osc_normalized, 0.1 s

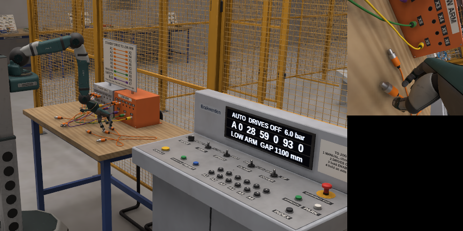R 506 -224 890, 2 -40 -92, 100 4 0, 18, tips 15 24 124, 15 70 126, 6 44 74. Base. Camera -905 -2778 1824, 58 76 -28, 80 -60 2

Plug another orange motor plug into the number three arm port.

[-0.004, 0.007, -0.047, 0.000, 0.000, 0.000, 0.63, 0.000, 0.000, 0.000, 0.000, 0.000, 0.000, 0.000, 0.000, 0.000, 0.000, 0.000, 0.000]
